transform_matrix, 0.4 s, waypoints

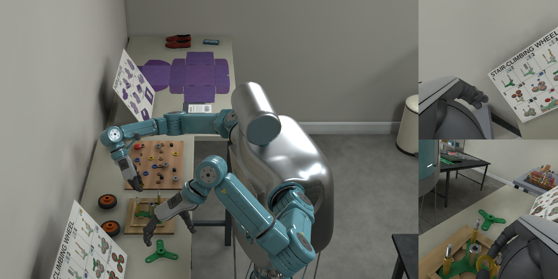R 447 -262 99, -41 5 -91, 13 99 -1, 9, tips 18 29 107, 18 63 108, 6 45 63. L 464 327 422, 0 0 -100, -100 0 0, 96, tips 15 12 123, 21 -106 124, 4 -106 125. Base. Camera 668 1327 1437, -24 -78 -58, -96 29 0
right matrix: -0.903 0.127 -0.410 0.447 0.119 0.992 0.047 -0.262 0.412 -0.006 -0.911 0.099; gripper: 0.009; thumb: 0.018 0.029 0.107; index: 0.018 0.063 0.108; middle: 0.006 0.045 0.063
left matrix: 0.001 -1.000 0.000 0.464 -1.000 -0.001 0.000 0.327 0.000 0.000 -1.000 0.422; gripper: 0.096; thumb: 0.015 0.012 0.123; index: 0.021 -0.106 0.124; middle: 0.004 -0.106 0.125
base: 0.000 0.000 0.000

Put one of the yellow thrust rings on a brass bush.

right matrix: -0.944 0.134 -0.302 0.471 0.129 0.991 0.038 -0.219 0.304 -0.003 -0.953 0.105; gripper: 0.000; thumb: 0.018 0.035 0.104; index: 0.018 0.058 0.106
left matrix: 0.000 -1.000 0.000 0.464 -1.000 0.000 -0.001 0.328 0.001 0.000 -1.000 0.423
